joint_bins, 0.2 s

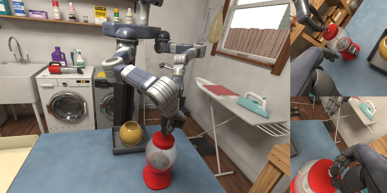R joints 54 83 -74 33 108 -103 -100, 538 -443 1104, -4 0 -100, 11 99 -1, 17, tips 14 30 124, 25 66 125, 6 59 125, -10 43 56, -22 42 51. L joints -4 94 -97 83 79 -49 25, 430 -201 1110, -1 0 -100, -38 93 0, 96, tips 15 13 123, 24 -106 124, 6 -106 125, -10 -40 66, -21 -39 60. Torso joints 716. Base. Camera 715 -890 1468, -50 75 -43, 81 58 9

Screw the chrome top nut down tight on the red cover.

127 127 128 126 127 129 126 5 129 128 128 128 128 128 128 128 128 128 128 128 128 128 128 128 128 128 128 128 128 128 255 128 128 128 128 128 128 128 128 128 128 128 128 128 128 128 128 128 128 128
